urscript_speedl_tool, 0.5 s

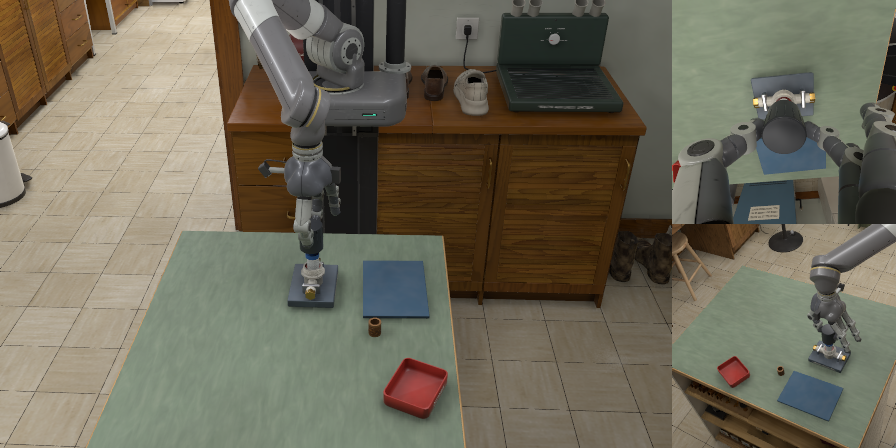R -68 835 1277, 0 100 0, 22 0 98, 44, tips 0 -35 175, 30 101 174, 0 33 178, -30 95 176. Camera 996, -1 54 84, 100 2 0

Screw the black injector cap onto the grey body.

speedl(in_tool([-0.002, -0.002, 0.017, 0.00, 0.00, 0.00]), a=5)
rq_move(206)
set_thumb([0.000, 0.000, 0.000])
set_index([0.000, -0.003, 0.002])
set_middle([0.000, 0.000, 0.000])
set_ring([0.000, 0.000, 0.000])
